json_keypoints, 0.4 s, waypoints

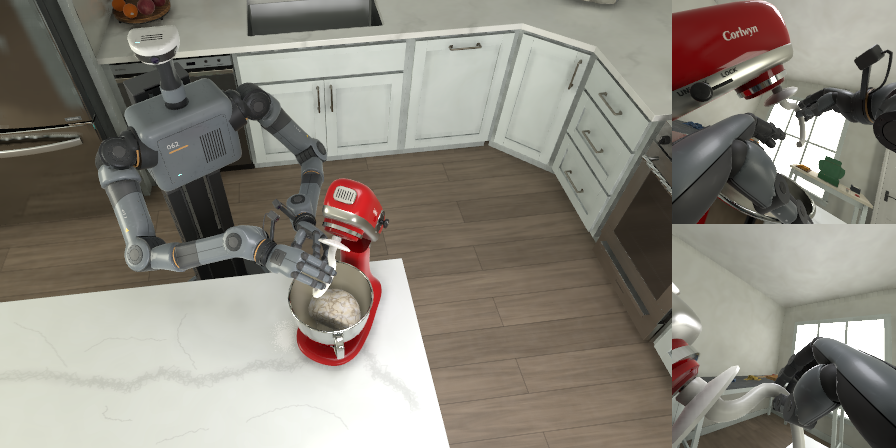R 762 40 1286, 59 60 -54, 72 -8 69, 8, tips 16 36 122, 25 60 124, 6 60 124, -13 52 119. L 619 56 1164, 62 -75 -20, -72 -45 -53, 96, tips 17 13 122, 29 -106 123, 6 -107 125, -18 -107 121. Base. Camera 1341 -315 2255, -54 36 -76, 57 82 -2
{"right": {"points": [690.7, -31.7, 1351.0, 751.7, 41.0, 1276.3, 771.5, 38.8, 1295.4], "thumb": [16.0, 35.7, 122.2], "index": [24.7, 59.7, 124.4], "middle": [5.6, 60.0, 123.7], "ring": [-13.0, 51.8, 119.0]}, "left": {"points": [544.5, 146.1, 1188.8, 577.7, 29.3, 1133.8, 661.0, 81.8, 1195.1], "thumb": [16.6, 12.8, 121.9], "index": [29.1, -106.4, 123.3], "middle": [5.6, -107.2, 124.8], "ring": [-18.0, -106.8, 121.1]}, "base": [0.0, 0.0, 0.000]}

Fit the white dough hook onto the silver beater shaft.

{"right": {"points": [726.8, -18.3, 1367.5, 759.5, 51.2, 1274.8, 776.5, 53.8, 1284.9], "thumb": [27.0, 76.7, 98.2], "index": [22.2, 29.4, 108.0], "middle": [5.6, 46.4, 117.2], "ring": [-13.1, 49.6, 118.1]}, "left": {"points": [542.9, 147.7, 1189.5, 576.4, 30.8, 1135.0, 659.8, 83.9, 1195.8], "thumb": [16.8, 12.5, 122.1], "index": [28.6, -106.4, 123.4], "middle": [5.6, -106.9, 125.1], "ring": [-18.4, -106.7, 121.1]}}
